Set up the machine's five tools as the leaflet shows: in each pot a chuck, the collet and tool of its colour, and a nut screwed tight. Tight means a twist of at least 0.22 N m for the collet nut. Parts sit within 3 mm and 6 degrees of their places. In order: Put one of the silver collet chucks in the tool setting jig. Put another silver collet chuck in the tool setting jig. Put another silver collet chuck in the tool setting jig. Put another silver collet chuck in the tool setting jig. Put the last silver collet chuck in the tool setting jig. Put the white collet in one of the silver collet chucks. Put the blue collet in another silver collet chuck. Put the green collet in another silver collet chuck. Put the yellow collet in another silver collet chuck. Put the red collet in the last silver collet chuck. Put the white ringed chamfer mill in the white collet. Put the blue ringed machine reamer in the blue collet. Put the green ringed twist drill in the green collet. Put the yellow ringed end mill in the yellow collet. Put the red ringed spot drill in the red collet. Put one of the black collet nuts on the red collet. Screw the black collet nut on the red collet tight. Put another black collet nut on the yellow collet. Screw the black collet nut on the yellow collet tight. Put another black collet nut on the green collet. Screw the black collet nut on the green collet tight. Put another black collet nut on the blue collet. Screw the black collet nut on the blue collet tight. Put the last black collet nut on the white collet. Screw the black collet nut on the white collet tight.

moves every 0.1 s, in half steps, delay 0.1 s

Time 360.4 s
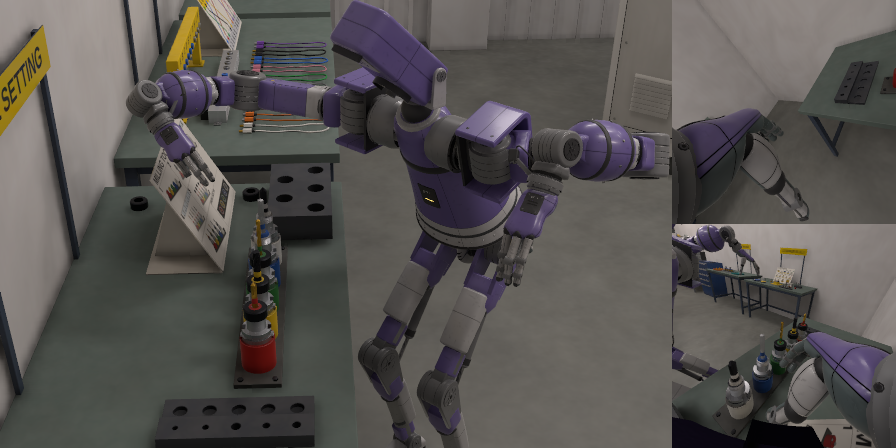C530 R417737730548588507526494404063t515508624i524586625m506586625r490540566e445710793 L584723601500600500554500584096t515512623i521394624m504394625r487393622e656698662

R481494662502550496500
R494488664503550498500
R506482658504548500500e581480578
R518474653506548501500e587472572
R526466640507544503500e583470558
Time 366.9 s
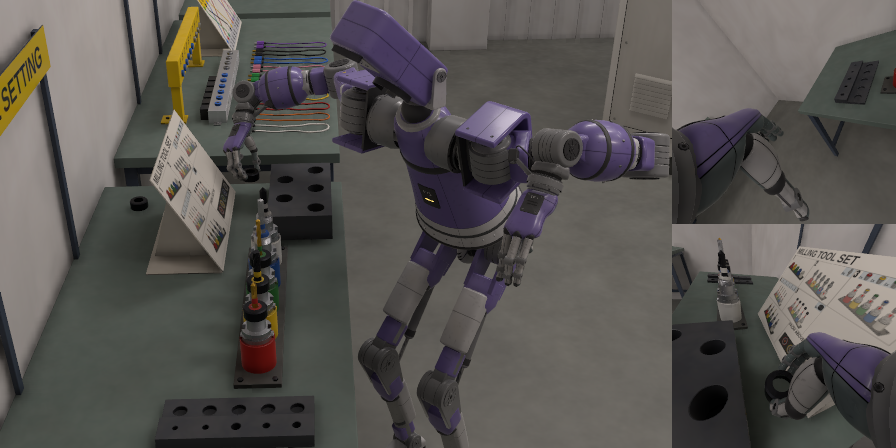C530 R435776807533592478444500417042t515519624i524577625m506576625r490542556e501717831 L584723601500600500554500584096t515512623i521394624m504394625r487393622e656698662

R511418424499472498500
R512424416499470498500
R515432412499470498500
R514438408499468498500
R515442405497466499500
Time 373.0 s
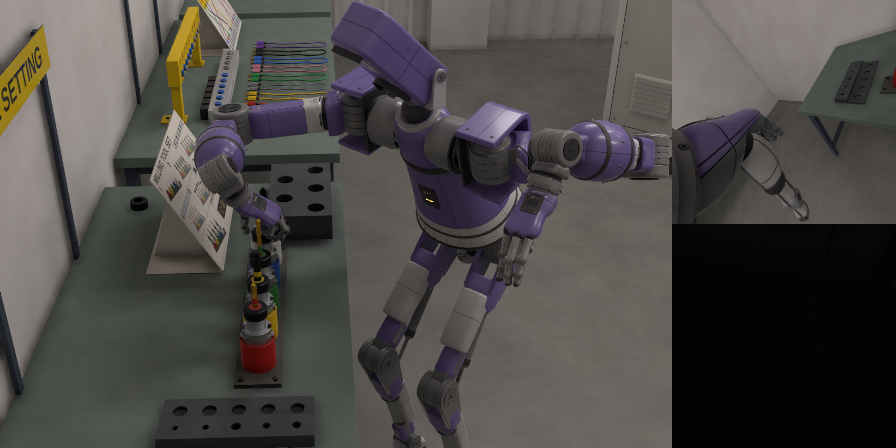C530 R455764697477593530597518518054t515512624i524581625m506581625r490540563e435717747 L584723601500600500554500584096t515512623i521394624m504394625r487393622e656698662

R507498503500400500500e506420451
R504500507500400500500e510416460
R503500508500398500500r500500501e517412468
R503500508502398499500t500503500i499497500m500497500e515432479
R499498506500398500500t500505500i499495500m500495500e513444491
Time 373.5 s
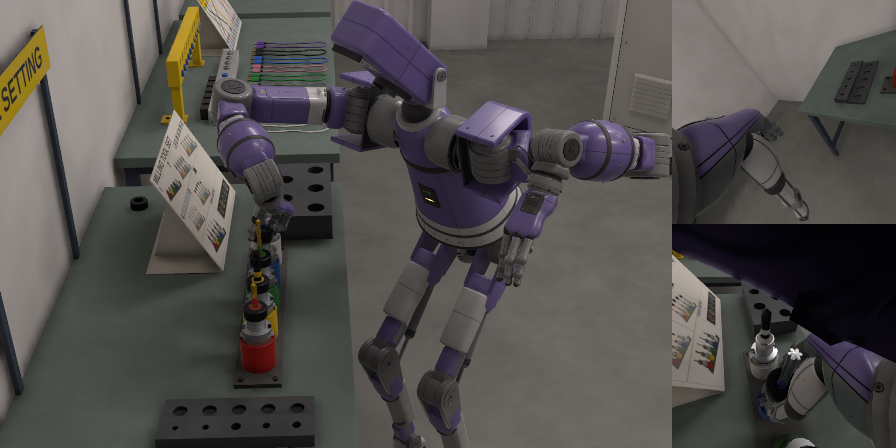C530 R455763698462592502550518585054t515512624i524581625m506581625r490540566e437700738 L584723601500600500554500584096t515512623i521394624m504394625r487393622e656698662

R499500506500404500500i500495500e508464505
R498498504500422500500t500505500i500495500m500501500
R497500502502444499500t500501500i500499500m500499500
R498500501500470500500t500509499i499496500m500495499r500500498
Rt501516497i499493499m500490498r500500497
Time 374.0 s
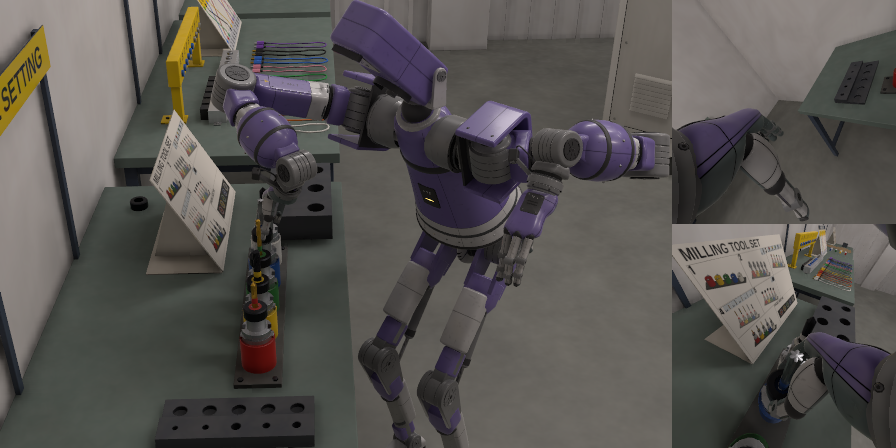C530 R455763698470593477481517597046t515517625i524577625m506579625r490540566e438691740 L584723601500600500554500584096t515512623i521394624m504394625r487393622e656698662

R502500499t501519496i499491498m500489497
Rt501520496i499489498m500488497r500500497
Rr500500497
hold
R502500499500512500500r500500497
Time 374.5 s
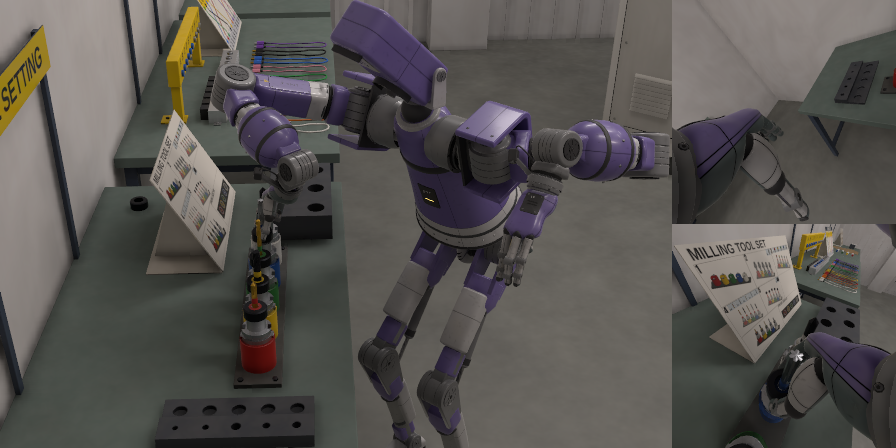C530 R455763698470592477480518596043t516519624i524576625m507578625r490540561e438691740 L584723601500600500554500584096t515512623i521394624m504394625r487393622e656698662

R501500497500530500500e502498489
R502502496499556498500r500501497
R503502493499580498500
R502500492500592500500e501508487
R502500492500596500500r500501498
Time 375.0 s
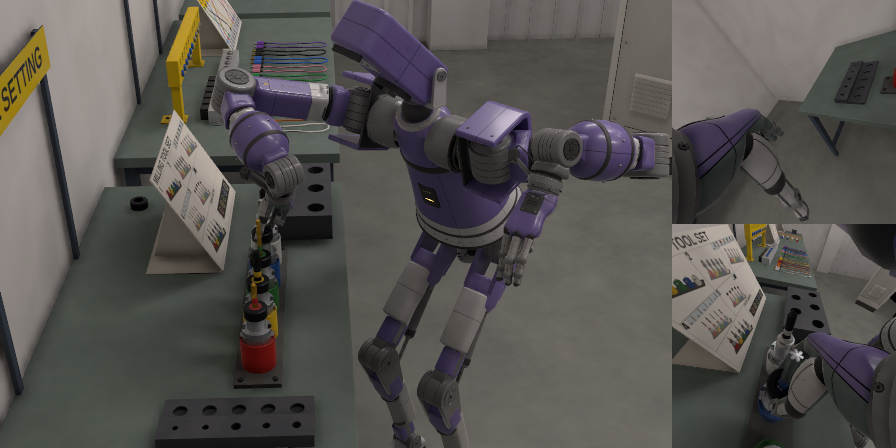C530 R455764698462593497535517592043t516519624i524576625m507578625r490541557e439693736 L584723601500600500554500584096t515512623i521394624m504394625r487393622e656698662

R499500491500598500500e495512508
R499500491498598501500e495506518
R497500492498598501500e492508529
R497500492498600501500e491508541
R495500492497598499500e490512551
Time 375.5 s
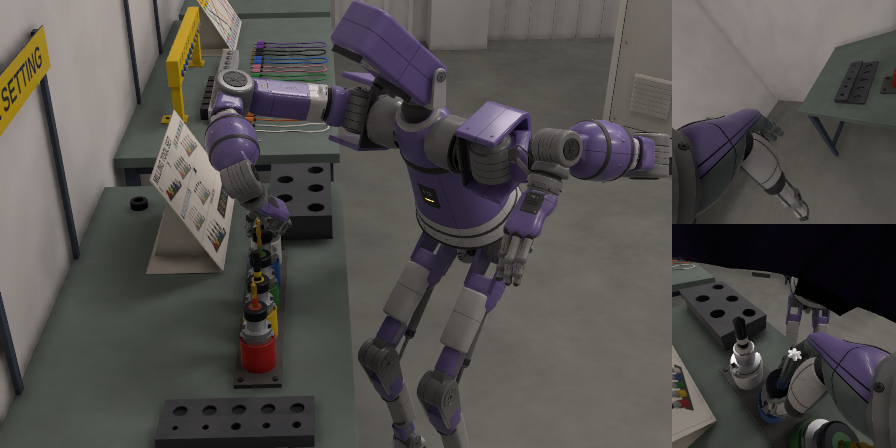C530 R455764698474592528594518529043t516518624i524576625m507578625r490542556e437695742 L584723601500600500554501584096t515512623i521394624m504394625r487393622e656698662

R493500493497598499500e492508562
R492500495498598501500e495506570
R492500495499598503500e499506579
R492500495498598501500t498520496r499501500e503508582
R492500498498598501500e508512590
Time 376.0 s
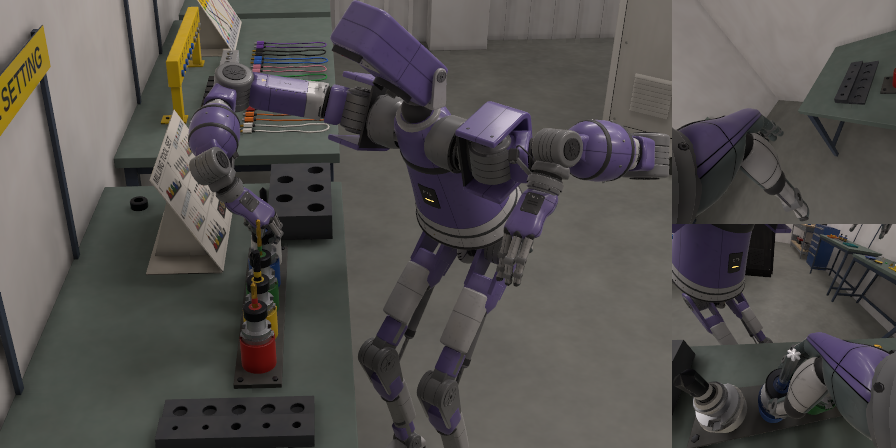C530 R455764698506592538581518444043t517518625i524575625m507577625r490542556e436698761 L584723602500600500554500584096t515512623i521394624m504394625r487393622e656698662

R493500500500588500500t499511498i500496499m499495499e510522586
R494500499498568501500t501500500i500501500m500501500r501499500
R496500498498532501500t501500500i500502500
R499498498498486501500t501500500i500502500m500502500
R503500498500442500500t500499500i500502500m500503500
